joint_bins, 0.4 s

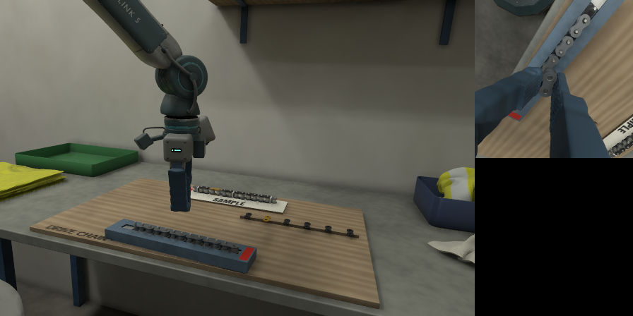R joints 45 11 121 2 46 35, 340 -296 109, 4 0 -100, 99 16 4, 16. Torso joints 64. Base. Camera -247 -481 345, 97 13 -22, 14 -99 5

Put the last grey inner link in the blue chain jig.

89 114 155 126 109 220 28 128 128 128 128
